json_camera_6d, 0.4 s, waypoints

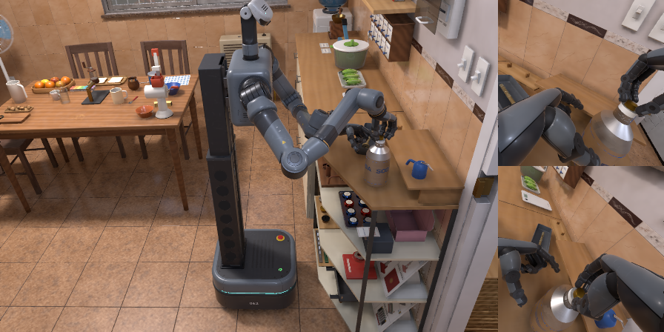R 515 -119 1572, 7 82 56, 80 -39 47, 18, tips 16 31 123, 25 64 124, 6 66 124, -14 61 121. L 486 -90 1677, 47 80 -36, -86 33 -40, 58, tips 17 4 124, 28 -96 125, 6 -44 74, -13 -40 66. Base. Camera 1036, -6 -83 -56
{"right": {"position": [0.515, -0.119, 1.572], "rotation": [-0.601, -0.413, 0.684, 0.796, -0.386, 0.465], "gripper": 0.018, "thumb": [0.016, 0.031, 0.123], "index": [0.025, 0.064, 0.124], "middle": [0.006, 0.066, 0.124], "ring": [-0.014, 0.061, 0.121]}, "left": {"position": [0.486, -0.090, 1.677], "rotation": [0.199, -0.500, -0.843, -0.858, 0.326, -0.397], "gripper": 0.058, "thumb": [0.017, 0.004, 0.124], "index": [0.028, -0.096, 0.125], "middle": [0.006, -0.044, 0.074], "ring": [-0.013, -0.040, 0.066]}, "base": [0.000, 0.000, 0.000]}

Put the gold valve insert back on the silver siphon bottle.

{"right": {"position": [0.515, -0.124, 1.569], "rotation": [-0.601, -0.413, 0.684, 0.796, -0.386, 0.466], "gripper": 0.037, "thumb": [0.016, 0.018, 0.123], "index": [0.026, 0.075, 0.124], "middle": [0.006, 0.080, 0.124], "ring": [-0.015, 0.075, 0.121]}, "left": {"position": [0.486, -0.090, 1.677], "rotation": [0.199, -0.500, -0.843, -0.858, 0.326, -0.397], "gripper": 0.058, "thumb": [0.017, 0.004, 0.124], "index": [0.029, -0.096, 0.125], "middle": [0.006, -0.044, 0.075], "ring": [-0.013, -0.040, 0.067]}, "base": [0.000, 0.000, 0.000]}
